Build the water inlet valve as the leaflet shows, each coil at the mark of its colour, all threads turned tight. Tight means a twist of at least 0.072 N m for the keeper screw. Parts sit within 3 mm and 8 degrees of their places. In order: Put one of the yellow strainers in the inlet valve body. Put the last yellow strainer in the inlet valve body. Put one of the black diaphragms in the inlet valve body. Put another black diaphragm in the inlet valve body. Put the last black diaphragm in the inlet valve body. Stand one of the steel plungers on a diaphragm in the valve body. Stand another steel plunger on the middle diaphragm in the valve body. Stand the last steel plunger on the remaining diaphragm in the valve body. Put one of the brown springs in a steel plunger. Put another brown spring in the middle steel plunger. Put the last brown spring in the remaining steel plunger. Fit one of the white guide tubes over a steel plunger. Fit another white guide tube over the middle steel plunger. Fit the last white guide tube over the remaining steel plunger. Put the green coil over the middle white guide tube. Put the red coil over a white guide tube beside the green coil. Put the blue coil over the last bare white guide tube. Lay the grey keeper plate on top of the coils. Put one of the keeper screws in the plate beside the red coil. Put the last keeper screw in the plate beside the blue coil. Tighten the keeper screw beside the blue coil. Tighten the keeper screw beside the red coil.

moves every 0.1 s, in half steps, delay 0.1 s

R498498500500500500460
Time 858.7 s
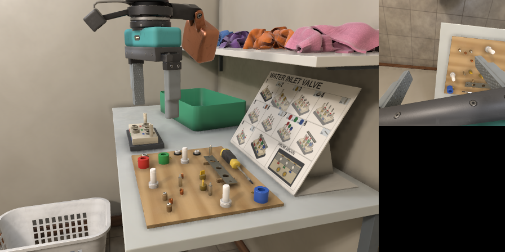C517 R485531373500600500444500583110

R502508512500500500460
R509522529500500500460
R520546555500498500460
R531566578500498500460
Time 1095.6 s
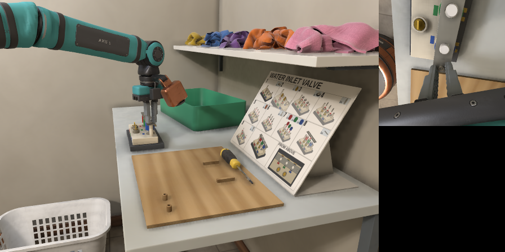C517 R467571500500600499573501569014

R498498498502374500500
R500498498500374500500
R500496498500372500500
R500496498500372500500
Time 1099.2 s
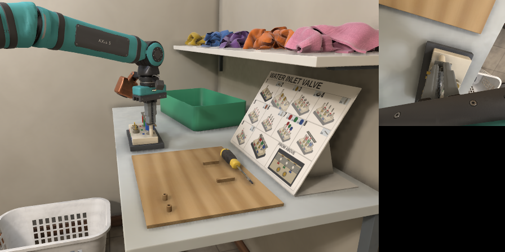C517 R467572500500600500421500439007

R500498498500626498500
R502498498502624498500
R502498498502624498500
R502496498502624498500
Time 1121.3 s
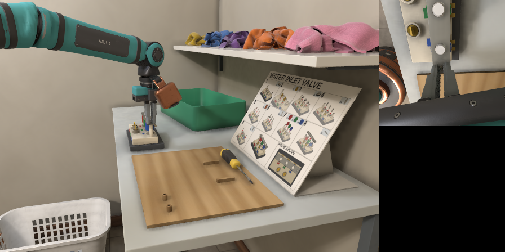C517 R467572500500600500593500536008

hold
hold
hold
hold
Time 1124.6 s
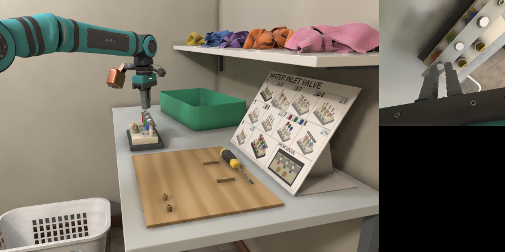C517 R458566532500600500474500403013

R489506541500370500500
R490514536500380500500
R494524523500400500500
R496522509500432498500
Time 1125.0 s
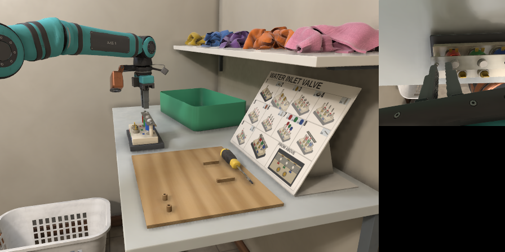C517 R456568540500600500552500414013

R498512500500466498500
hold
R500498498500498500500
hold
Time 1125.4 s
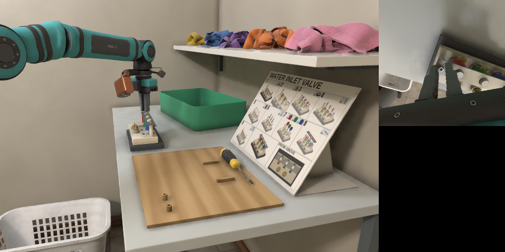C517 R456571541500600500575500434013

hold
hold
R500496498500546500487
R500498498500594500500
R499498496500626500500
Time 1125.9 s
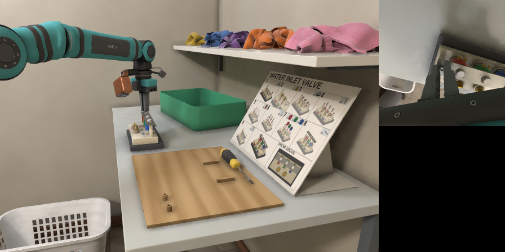C517 R456571541500600500565500424008

R500498498502632500500
R500498498502634500500
R500496498502634500500
R500496498502634502500
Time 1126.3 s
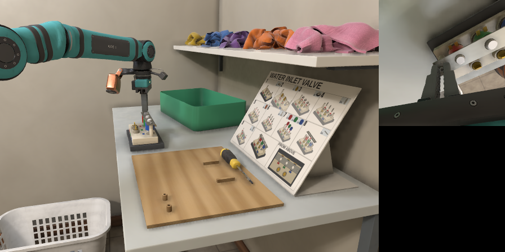C517 R456571541501600500488500401008

R500496498502632502500
R500496498502632500500
R500496498502632500500
R500496500502632498500
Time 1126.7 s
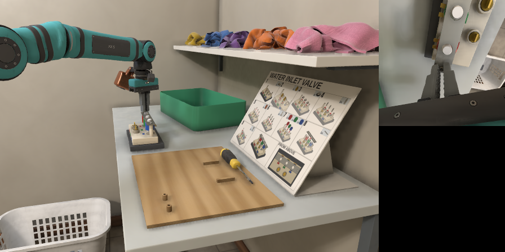C517 R456571541500600499418500442008

R502496500502634500500
R502496500502634498500
R502496500502634498500
R502496500502632498500
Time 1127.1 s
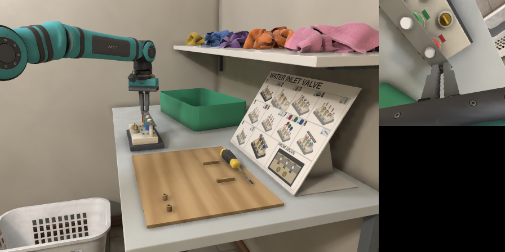C517 R455571541499600499403500522008

R502496500502632498500
R502496500502632498500
R502496500502634498500
R502496500502634498500
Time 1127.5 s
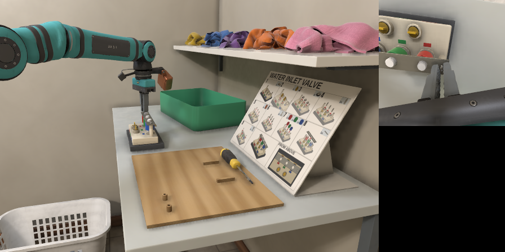C517 R455571541499600500451500587008

R504496499500632498500
R504496497500632498500
R504496497500632498500
R504496497500634498500
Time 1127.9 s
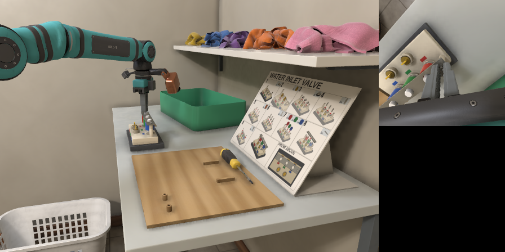C517 R455571541499600500532500595008

R504496497500634498500
R504496497500634500500
R504496497500632500500
R502496498500632500500
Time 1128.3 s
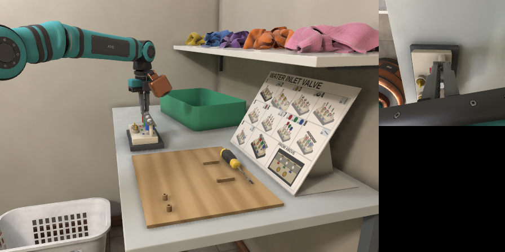C517 R455571541500600500592500540008

R501496496500624500500
R501496496500586500500
R501496496500542500500
hold
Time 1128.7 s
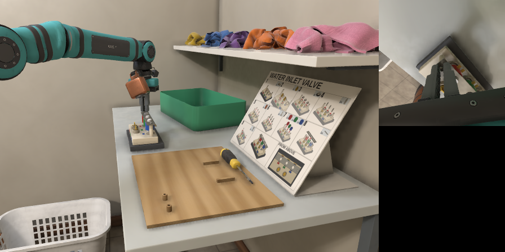C517 R456571541500600501597500474008

hold
hold
R501496496500454498510
R501496496500406498506
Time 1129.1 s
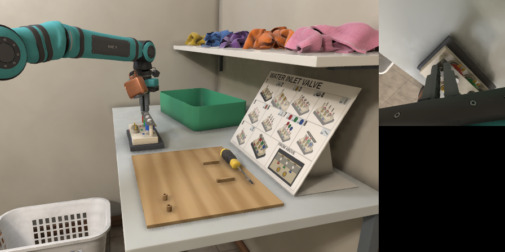C517 R456571541500600500596500472008

R501496496500372498500
R500496498500366500500
R498496498500366500500
R498498498500368500500
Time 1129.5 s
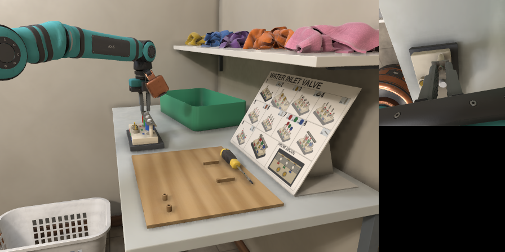C517 R456571541500600500589500546014

R499498496500368498500
R500498498502368498500
R500496498502366500500
R498496498500366500500
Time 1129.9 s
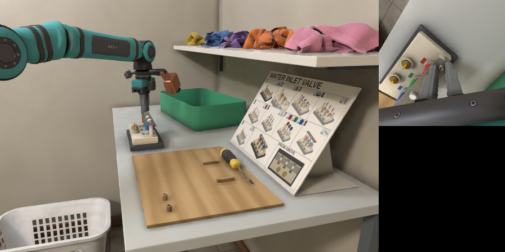C517 R456571541500600500525500597014

R499496496500368500500
R499498496500368500500
R499496496502368500500
R500496498502366500500
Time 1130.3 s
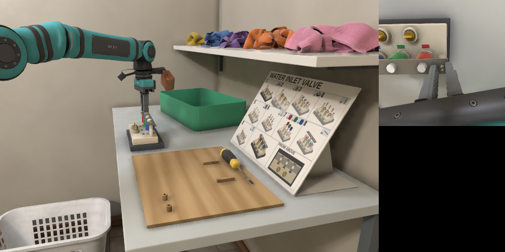C517 R456571541500600500445500584014

R500496498500366500500
R500498498500368500500
R500498498500368500500
R499498496500368500500
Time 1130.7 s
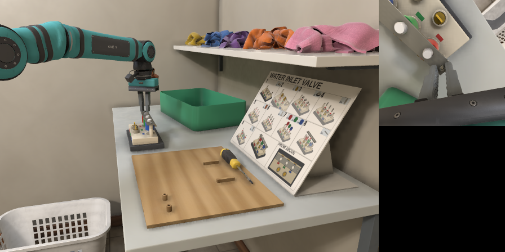C517 R456571541500600500401500515014

R499496496500366500500
R499496496500366500500
R500496498500368500500
R500496498500368500500
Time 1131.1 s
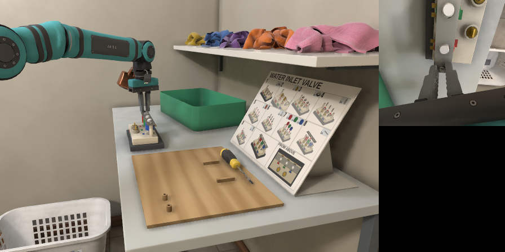C517 R456571541501600500423501437014

R498498498498368500500
R498498498498366500500
R498498498498366500500
R500496498500368500500
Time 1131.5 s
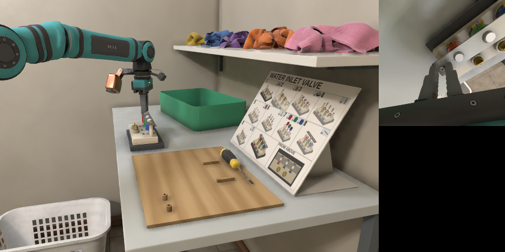C517 R455571541501600500495500400014

R499496496500368500500
R499496496500376500500
R500496498500414500500
R500496498500458500500
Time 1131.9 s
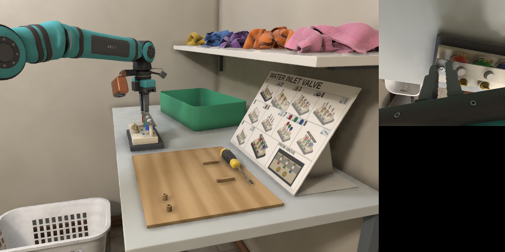C517 R455571541500600501568500427014

hold
hold
hold
R500498498500546500486
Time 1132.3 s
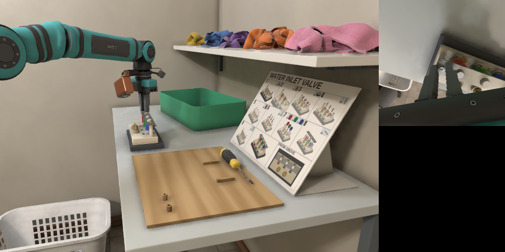C517 R455571541500600500576500434014

R500498498500592500500
R500498498500626500500
R500498498500632500500
R500498498500634500500
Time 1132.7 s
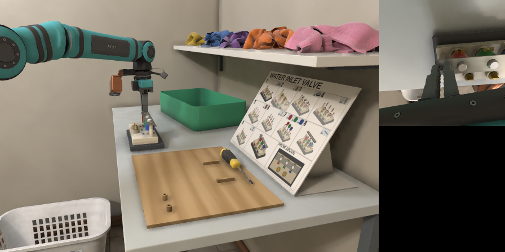C517 R455571541500600500530500405007

R500498498502634500500
R500498498502634500500
R500498498502632500500
R500498498502632502500
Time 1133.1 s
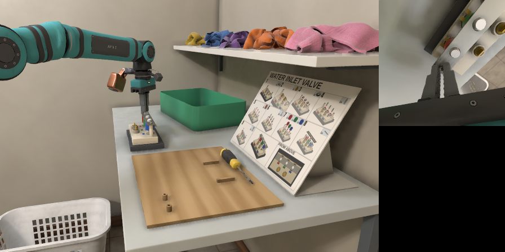C517 R455571541500600500449500414007

R500498498502632500500
R500498498502634500500
R500496498502634500500
R500496498502632500500
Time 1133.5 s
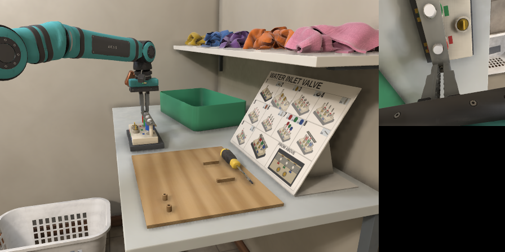C517 R455571541500600500402500481007

R500496498500632500500
R500496498500632500500
R500496498500634500500
R500496498500632498500
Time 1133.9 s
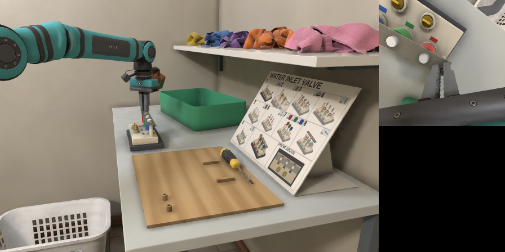C517 R455571541499600500420499559007

R500496498500632498500
R500496498500632498500
R500496498500634500500
R500496498500634500500
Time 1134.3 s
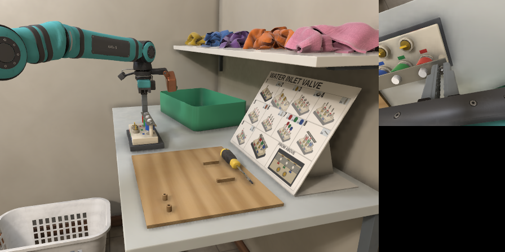C517 R456571541500600500490500600007

R500496498500632500500
R500496498500632500500
R500496498500632500500
R500496498500634500500
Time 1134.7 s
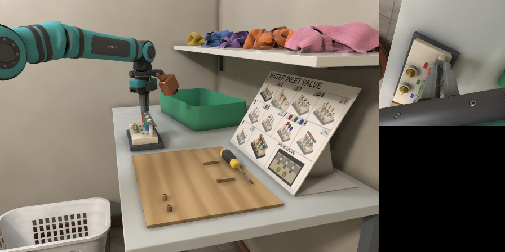C517 R455571541500600500567500574007

R500496498500634500500
R500496498500632500500
R500496498500624500500
R500496498500586502500
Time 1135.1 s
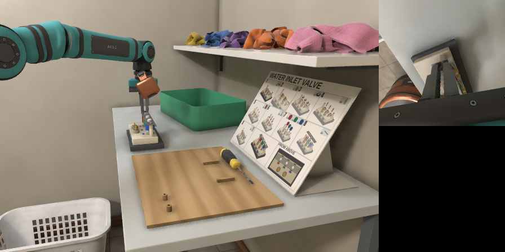C517 R455571541501600500600499500007

hold
R500496498500512500500
hold
hold
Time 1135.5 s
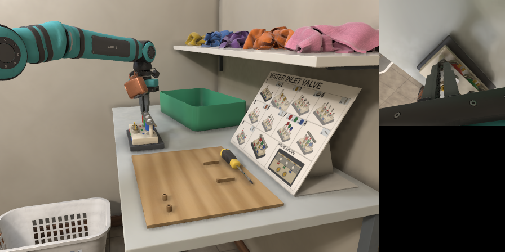C517 R455572541500600500596500472007

hold
R500496498502452500510
R500496498502406500506
R500496498500374500500
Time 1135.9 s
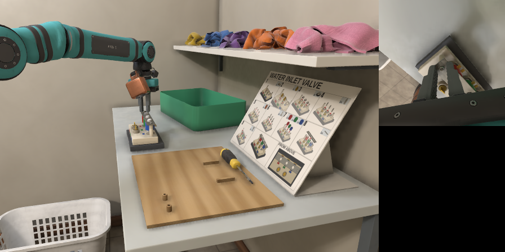C517 R455571541500600500599500486017

R499496496500368500500
R498498498500366500500
R499498496500366500500
R500498498500366498500
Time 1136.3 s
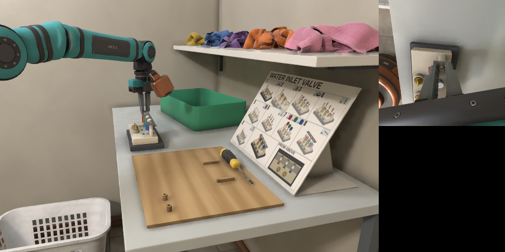C517 R455571541500600500577500564013

R500496498502368500500
R498496498502368500500
R499496496502368500500
R499498496500366500500
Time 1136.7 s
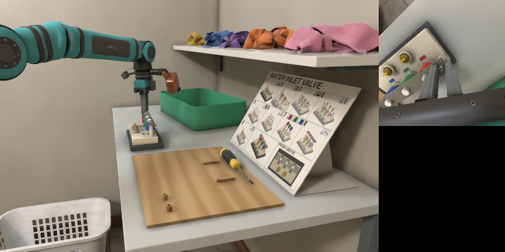C517 R455571541500600500505500600013

R499498496500366500500
R500498498500366500500
R500496498502368500500
R500496498502368500500
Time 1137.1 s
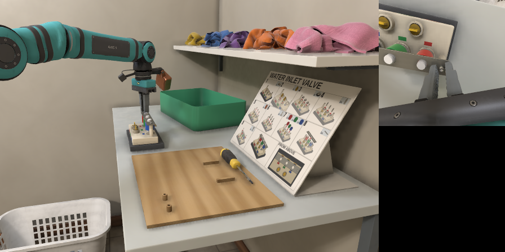C517 R455572541500600499428500570013

R500496498502368500500
R499496496500366500500
R499496496500366500500
R499498496500368500500
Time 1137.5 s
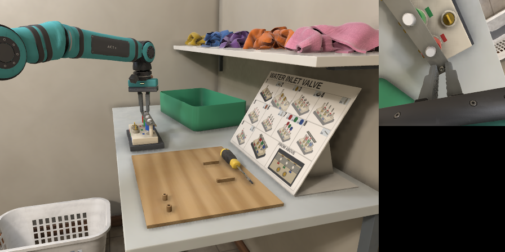C517 R455572541500600500400500494013

R500498498500368500500
R500496498500368500500
R500496498500366500500
R500496498498366500500
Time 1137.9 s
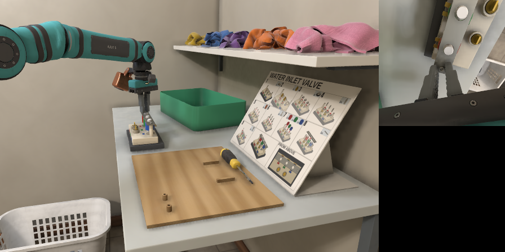C517 R455572541501600501438501422013

R500498498498366500500
R500498498498368500500
R500498498500368500500
R499496496500368500500
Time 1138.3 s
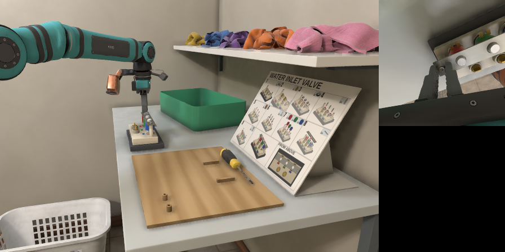C517 R455572541500600500516500401013

R500496498500374500500
R500496498500414500500
R500498498500458500500
hold
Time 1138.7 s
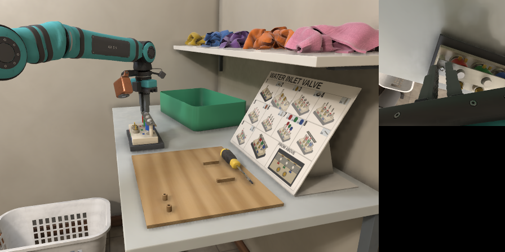C517 R456572541500600500575500434013

hold
hold
R500496498500544500486
R500496498500588500500
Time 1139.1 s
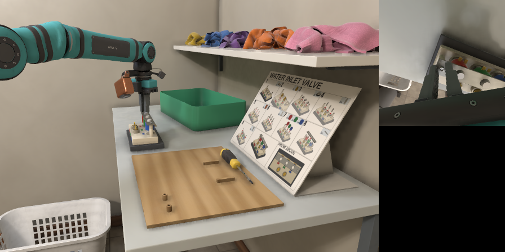C517 R455572541500600500575500434013

R500496498500618500500
R500496498500624500500
R500496498500624500500
R500496498500626500500
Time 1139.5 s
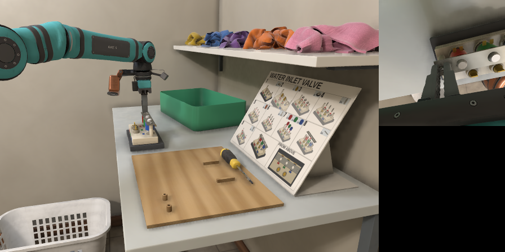C517 R456572541500600500514500401008

R500496498502626500500
R500496498502624500500
R500496498502624500500
R500496498502624500500
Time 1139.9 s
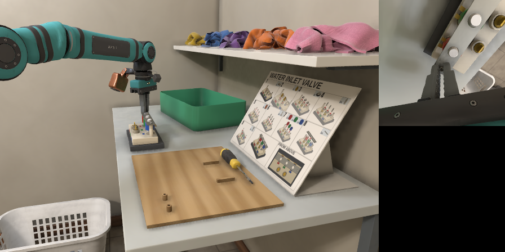C517 R455572541500600500440500420008

R500496498502626500500
R500496498502624500500
R500496498502624500500
R500496498500624498500
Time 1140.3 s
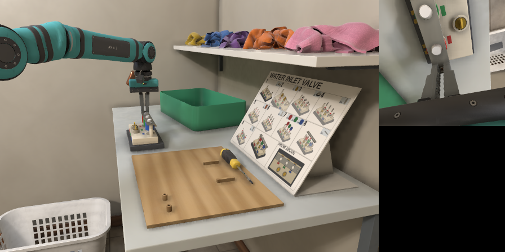C517 R455572541500600500401500486008

R500496498500626498500
R500496498500626498500
R500496498502624500500
R500496498502624500500
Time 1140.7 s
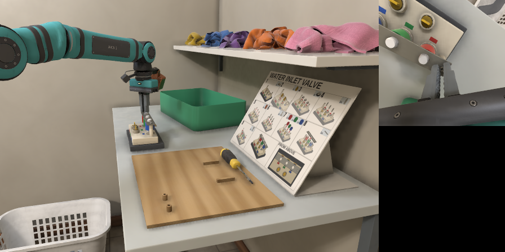C517 R455572541500600500420500560008

R500496498500624500500
R500496498500624500500
R500496498500624500500
R500496498500626498500
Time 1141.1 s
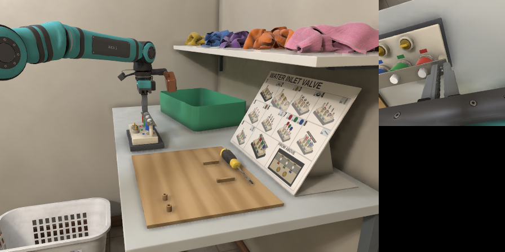C517 R455572541499600501485499599008

R500496498498626500500
R500496498498624500500
R500496498500624500500
R500494498500624500500
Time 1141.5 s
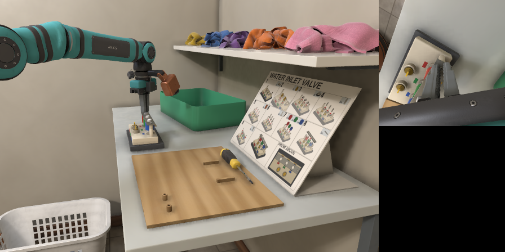C517 R455572541500600500560500580008

R500494498500626500500
R500494498500624500500
R500494498500624500500
R500494498500618500500
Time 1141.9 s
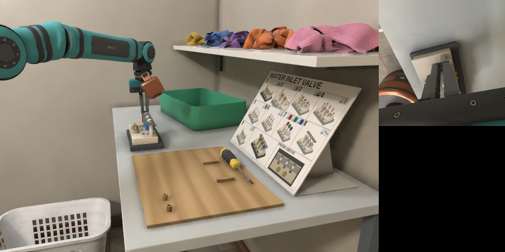C517 R455572541500600500599500514008

R500494498500582502500
hold
hold
hold
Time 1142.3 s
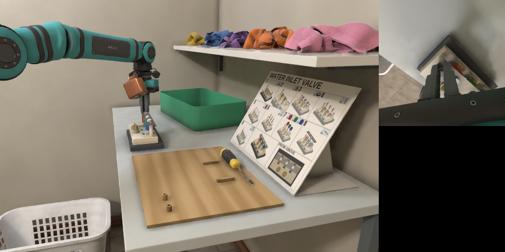C517 R455572541500600500595500469008

hold
R500494498502456498510
R500494498502412498506
R499496496500380500500
R499498496500374500500
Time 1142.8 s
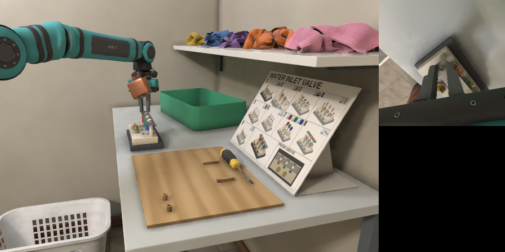C517 R455572541500600500600500492014

R500498498500372500500
R498496498500372500500
R498496498500372498500
R500498498502374500500
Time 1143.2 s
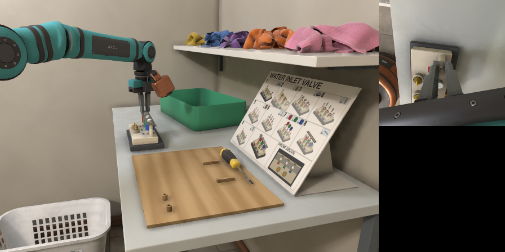C517 R455572541500600500575500566014

R499498496502374500500
R499496496502374500500
R500496498500372498500
R500496498500372500500
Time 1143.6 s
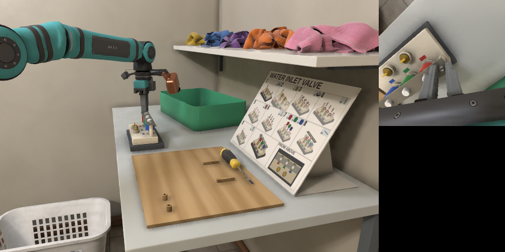C517 R455572541500600500506500600014

R500498498500372500500
R499498496502374500500
R499496496502374500500
R499496496500374500500
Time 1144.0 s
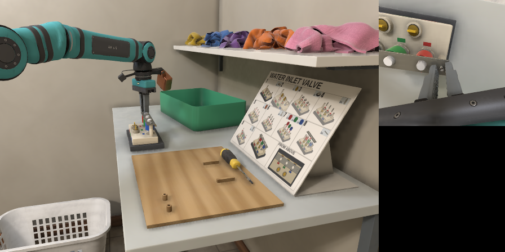C517 R455572541500600500432500573014

R500496498500372500500
R500496498500372500500
R500496498500372500500
R500496498500374500500
